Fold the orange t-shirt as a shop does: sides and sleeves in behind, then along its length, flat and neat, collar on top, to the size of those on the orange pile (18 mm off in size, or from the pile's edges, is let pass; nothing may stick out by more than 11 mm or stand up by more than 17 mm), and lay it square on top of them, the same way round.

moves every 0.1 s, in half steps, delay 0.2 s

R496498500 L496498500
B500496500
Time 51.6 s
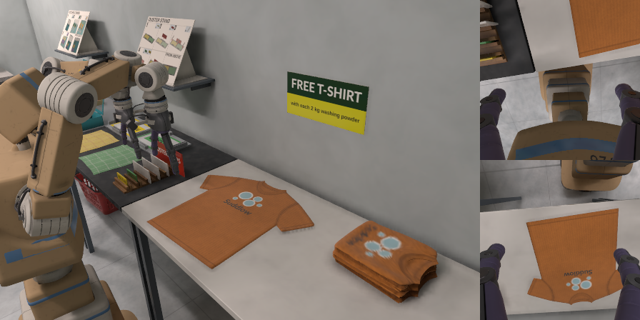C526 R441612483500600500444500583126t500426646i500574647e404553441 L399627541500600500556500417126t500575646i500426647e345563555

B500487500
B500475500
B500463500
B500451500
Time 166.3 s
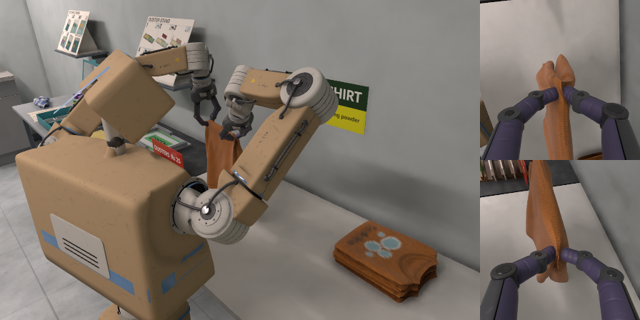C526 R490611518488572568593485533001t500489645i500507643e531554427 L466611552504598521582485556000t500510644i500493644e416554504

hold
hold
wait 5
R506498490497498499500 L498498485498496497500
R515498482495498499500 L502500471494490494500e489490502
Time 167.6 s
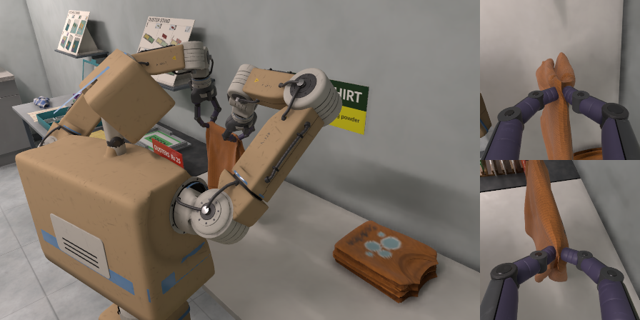C526 R493611515487574566593486534001t500489645i500507643e533554424 L467611548506598519578484561000t500510644i500493644e414552504

R525504472488496500500 L504508456489484493500
R525504472488496500500 L505506453489484493500
R525506472488498500500 L505508453489484493500
R525508472488498500500 L507508452489484493500e485498514
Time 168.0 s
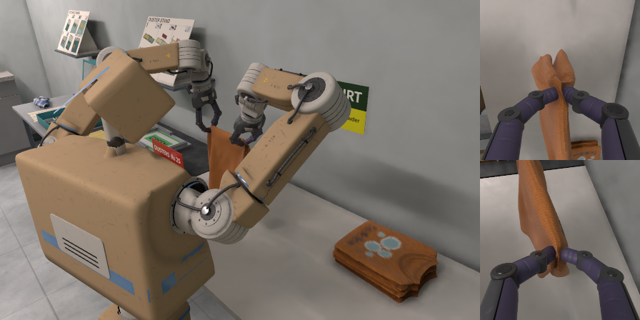C526 R499613509485579560592488538001t500489645i500507643e536555420 L469612539509599514570484570000t500510644i500493644e410550506

R527508471487496498500 L508510449488482491500e486500515
R529508470487494498500 L508510447488480491500e489504518
R529510467487494498500 L510514441486480492500e491506517
R531514466486496499500 L512516437484478493500e494506517
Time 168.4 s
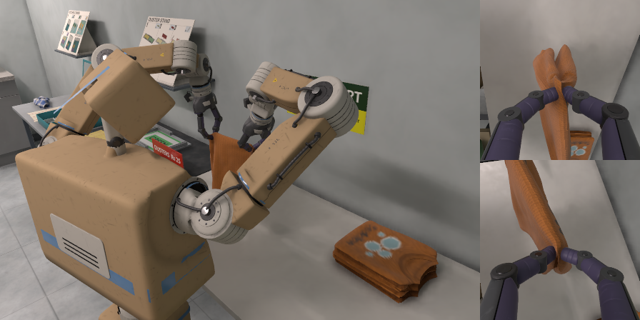C526 R505615504484584553591492540001t500489645i500507643e538556416 L471615529513599508560486579000t500510644i500493644e407549509

R534518464484496500500 L515518431483476491500
R533520465486494499500 L516520433483478491500
R529522467486494499500 L514524436484480493500
R525524472488496500500 L512526445484482493500
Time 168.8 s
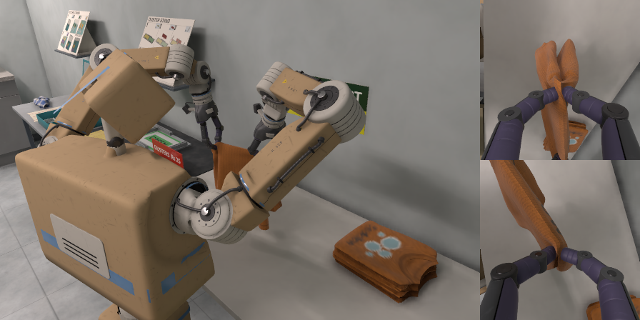C526 R512618496483588544590496544001t500489645i500507643e541557412 L475618516518598501545491589000t500510644i500493644e405550512

R519526477491496501500 L508526458488486495500
R512528484493498500500 L503528473492490498500
R505530493 L499532487
R499534498 L498534497
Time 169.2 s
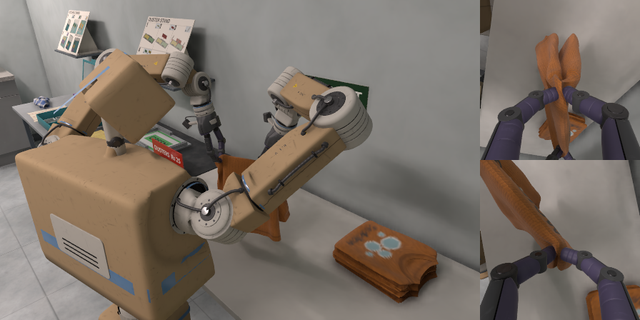C526 R518624490481591536588500548001t500489645i500507643e543560410 L478624504523597494533498594000t500510644i500493644e407555517

R498536504 L498536504499500498500
R500536507 L498538508
R502538515 L500538516
R504540523 L504538523
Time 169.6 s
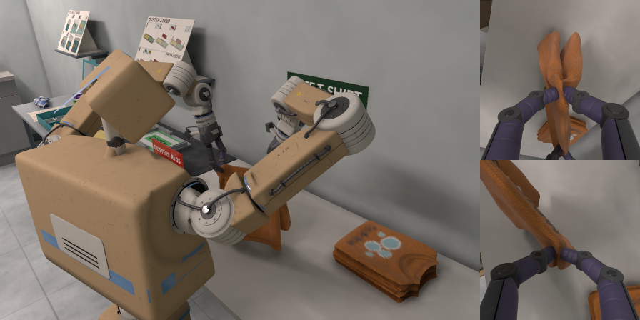C526 R519631490481592534588501548001t500489645i500507643e545563411 L479631503523597493531500595000t500510644i500493644e408559520

R507542533 L507542533
R511544540502500499500e497518539 L510546541502500499500
R514546548503500498500 L512548549503500498500
R516546551 L512548553
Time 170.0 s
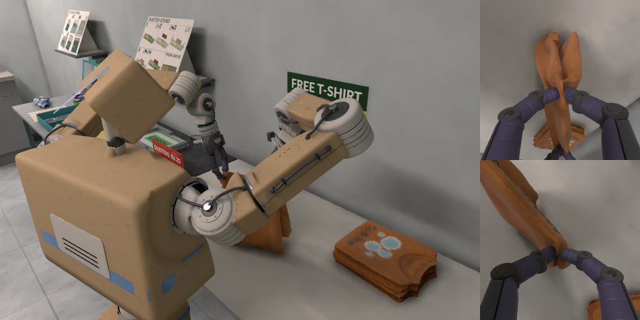C526 R520640494481592534588501548001t500489645i500507643e546567417 L480640508523597492532500595000t500510644i500493644e410565524

R514546552504500495500 L512546553502498496500
R514548552 L514546552504498495500
R515548549505502497500 L514546552
R515546549505502497500 L513546550505500497500
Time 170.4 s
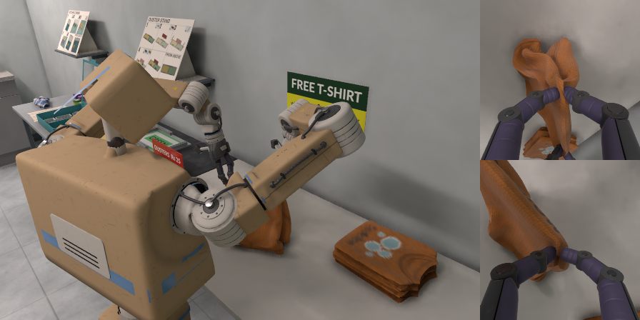C526 R524651505482592535588499548001t500489645i500507643e545572427 L484651518524597493531499595000t500510644i500493644e412572527

R515546549505502497500e482526545 L512548549505500497500
R513544546505500497500e478520545 L511546547504498495500
R512540544505500497500e477522544 L511542547504498495500
R512538544505500497500e477528541 L511538547504500495500
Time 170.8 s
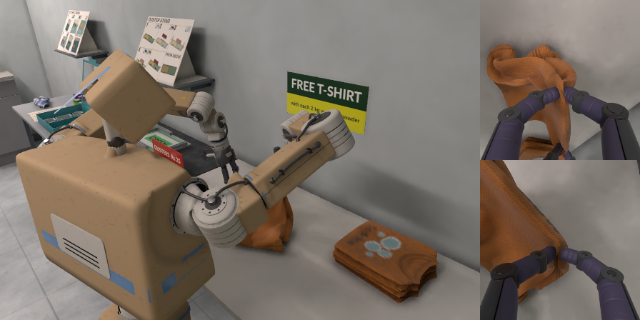C526 R527661516483591537588497547001t500489645i500507643e542578436 L488661529526597496531496595000t500510644i500493644e415579528

R513536543505502497500e476532542 L512536544505500497500t500475486
R512532541505502497500e478536538 L511532542505498497500
R511528540504500495500e477536536 L509528539
R509526536504500495500e474536536 L508526537505500497500
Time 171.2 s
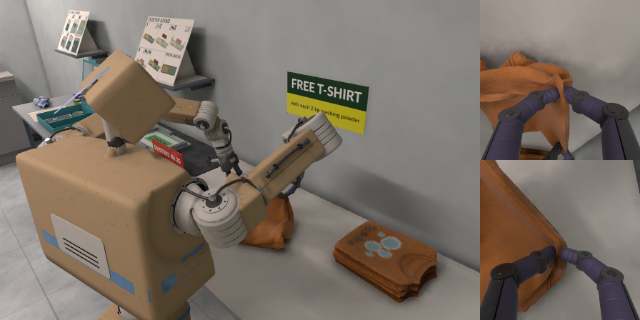C526 R530671525485591539588495547001t500489645i500507643e538583445 L490670539527596498531493595000t500510644i500493644e418586528

R508522534e478532529 L508524534
R509522532503502498500e478536529 L507520533502498496500
R510520529503502498500e475540528 L506518531502498496500
R508516525e477536527 L504516528
